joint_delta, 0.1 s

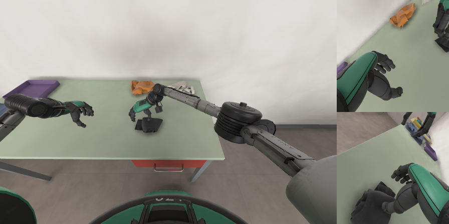R joints 67 -1 -80 47 104 -55 -65, 494 154 884, -1 11 -99, -12 99 11, 67, tips 15 6 124, 21 88 125, 4 88 126, -13 88 121, -27 86 110. L joints -14 59 16 120 51 -67 20, 428 386 968, -1 0 -100, -100 0 1, 52, tips 15 -13 124, 21 -80 125, 4 -81 125, -13 -81 121, -28 -83 110. Torso joints 334. Base. Head 0 46. Camera 100 1 1389, 66 0 -75, 0 -100 0

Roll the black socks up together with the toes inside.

R493558511570509522525501t500500500i500500500m500500500l499504499 L500500501501500499500499t500501500i500500500m500500500r499500500l500500500 B500500500 E500500
